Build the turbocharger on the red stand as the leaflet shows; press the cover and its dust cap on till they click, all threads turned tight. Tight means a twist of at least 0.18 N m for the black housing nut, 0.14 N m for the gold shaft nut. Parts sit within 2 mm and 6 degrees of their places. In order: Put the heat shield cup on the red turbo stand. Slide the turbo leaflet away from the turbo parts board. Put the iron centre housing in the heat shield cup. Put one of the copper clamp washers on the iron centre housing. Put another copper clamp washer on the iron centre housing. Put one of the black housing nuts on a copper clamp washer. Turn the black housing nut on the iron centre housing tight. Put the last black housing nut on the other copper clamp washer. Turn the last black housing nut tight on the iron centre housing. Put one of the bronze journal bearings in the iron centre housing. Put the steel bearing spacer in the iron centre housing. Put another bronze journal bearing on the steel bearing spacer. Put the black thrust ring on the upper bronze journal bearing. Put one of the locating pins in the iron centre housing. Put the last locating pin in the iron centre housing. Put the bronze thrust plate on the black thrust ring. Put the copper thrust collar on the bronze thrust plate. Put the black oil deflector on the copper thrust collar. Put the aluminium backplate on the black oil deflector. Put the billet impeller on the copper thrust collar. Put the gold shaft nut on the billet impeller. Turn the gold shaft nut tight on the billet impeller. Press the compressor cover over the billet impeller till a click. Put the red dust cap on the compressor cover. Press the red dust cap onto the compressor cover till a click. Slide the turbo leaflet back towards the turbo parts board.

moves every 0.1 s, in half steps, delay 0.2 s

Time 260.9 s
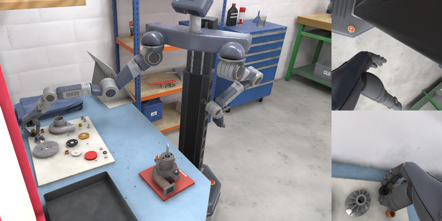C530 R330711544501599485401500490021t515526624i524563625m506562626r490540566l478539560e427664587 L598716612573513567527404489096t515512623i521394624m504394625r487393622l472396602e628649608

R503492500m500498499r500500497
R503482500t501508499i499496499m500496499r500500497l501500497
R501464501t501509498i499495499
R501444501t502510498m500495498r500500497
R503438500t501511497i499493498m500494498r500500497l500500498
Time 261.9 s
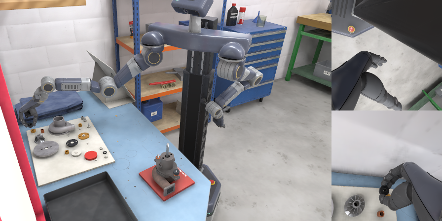C530 R330696544501599485401500490018t515529624i524561626m507563626r490541557l479540552e425661587 L598716612573513567527404489096t515512623i521394624m504394625r487393622l472396602e628649608

Rt502513497
R503494500r500501499l500501499 L503498500
R503486500t502514496m500493497r500502499e498486504 L503490500e501488499
R503474500e498474504 L503478500e500476500
R501464501i499492497e500464500 L501468501e500466500
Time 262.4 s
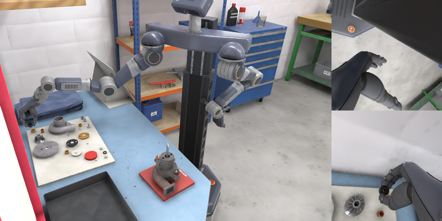C530 R330695544501599486401500490018t515529624i524561626m506562626r490542556l478541551e425660587 L598714612573513567527404489096t515512623i521394624m504394625r487393622l472396602e628648608

R503456500t501514496e499460499 L501460501e500460500
R503446500e497456500 L503450500e503454500
R504446502t501515496e497456500 L503450500e503454500
R504450502e500456500 L504454502e501456501
R501456501e500458500 L503458500e500458500
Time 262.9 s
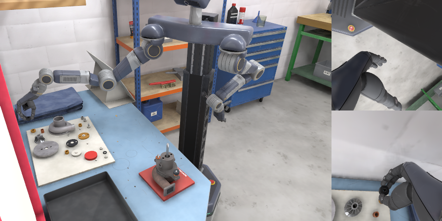C530 R330683544501599485401500490018t515529624i524561625m507562625r490543556l478542551e425649587 L598702612573514567527404489096t515512623i521394624m504394625r487393622l472396602e628636608

R501458501e499458499 L503460500e500460500
R503456500e500458500 L501460501e500460500
R503456500e500458500 L501460501e500458500
R503456500e500458500 L503460500e499460501
R503458500e500460500 L503460500e500460500
